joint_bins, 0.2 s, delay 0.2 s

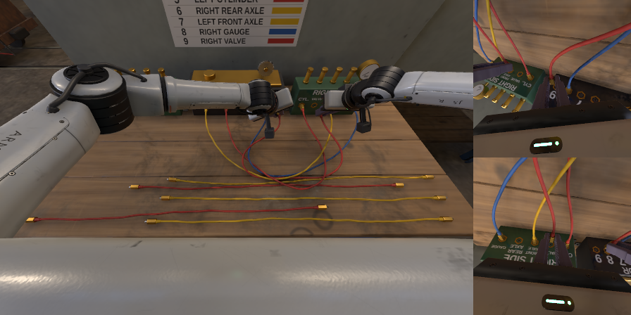R joints 100 53 -121 95 -117 42 -122, 622 -317 79, 57 1 -82, 0 100 1, 14. L joints 83 -1 -104 69 -129 42 -78, 619 -153 80, 57 -40 -71, -1 87 -49, 14. Torso joints 383. Base. Head 0 57. Camera 140 0 518, 54 0 -84, 0 -100 0

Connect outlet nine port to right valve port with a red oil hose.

125 121 130 115 137 125 120 0 126 123 128 112 139 122 113 1 128 128 128 128 128 128
